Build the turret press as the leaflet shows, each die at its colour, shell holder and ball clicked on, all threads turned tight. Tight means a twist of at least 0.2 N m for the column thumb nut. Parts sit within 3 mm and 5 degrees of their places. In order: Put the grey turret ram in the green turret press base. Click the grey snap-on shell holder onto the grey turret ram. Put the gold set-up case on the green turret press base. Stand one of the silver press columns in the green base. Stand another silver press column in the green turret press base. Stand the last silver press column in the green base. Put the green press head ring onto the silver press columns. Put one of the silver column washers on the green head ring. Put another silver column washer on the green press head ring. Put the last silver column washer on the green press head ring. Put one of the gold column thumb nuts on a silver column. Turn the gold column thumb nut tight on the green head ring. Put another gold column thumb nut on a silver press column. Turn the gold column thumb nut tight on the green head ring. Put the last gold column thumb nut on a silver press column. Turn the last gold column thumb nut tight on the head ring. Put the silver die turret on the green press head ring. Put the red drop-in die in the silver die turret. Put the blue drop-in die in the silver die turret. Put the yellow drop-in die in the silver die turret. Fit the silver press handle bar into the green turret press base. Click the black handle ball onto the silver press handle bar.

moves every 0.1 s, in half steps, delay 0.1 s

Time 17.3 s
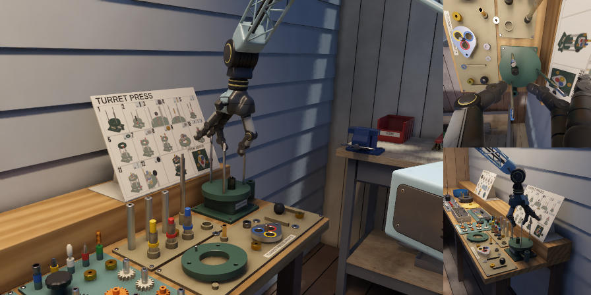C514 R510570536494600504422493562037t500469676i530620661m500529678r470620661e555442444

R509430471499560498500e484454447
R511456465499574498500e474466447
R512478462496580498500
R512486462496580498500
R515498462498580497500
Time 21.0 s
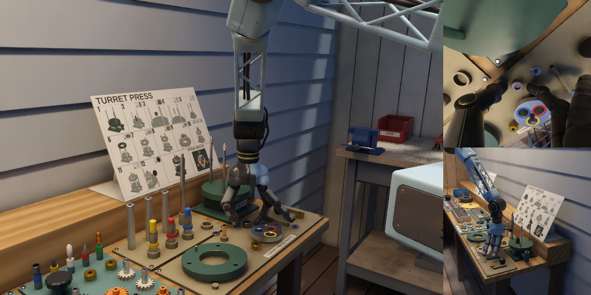C514 R521619504501600500599499516037t500469676i530621660m500529678r470621660e523463428

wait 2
Rt500503500i500504496m500497500r500504497
Rt500505500m500496500
hold
Rt500505500i500504496m500496500
R503502500502500499500t500505500m500496500
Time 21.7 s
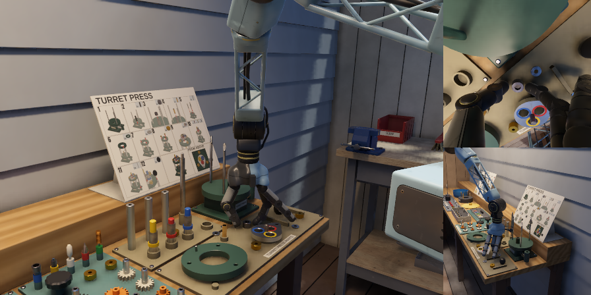C514 R521619505501600500599499516031t500472676i530620661m500526678r470624658e523463428

Rt500505500m500496500
Rt500505500m500496500
Rt500505500m500496500
Rt500505500m500501500
Rt500507497i500503497m500489496r500497502
Rt500515494i500499500m500476490r500493506
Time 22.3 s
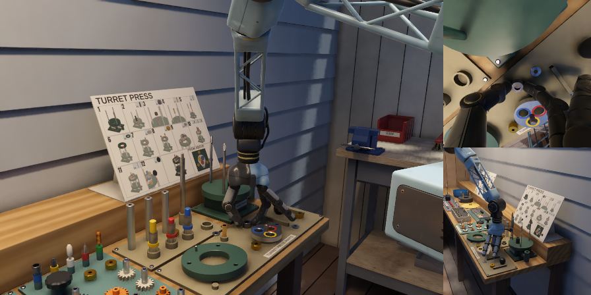C514 R521619505501600501599499516022t500478676i530620661m500523678r470624657e523463428

Rt500521490i500496503m500466483r500493506
R501490502t500520491i500495504m500467484r500492506
R500472500t500521491i500496503r500492506
R500446500i500497502r500492506
R502424499r500492505
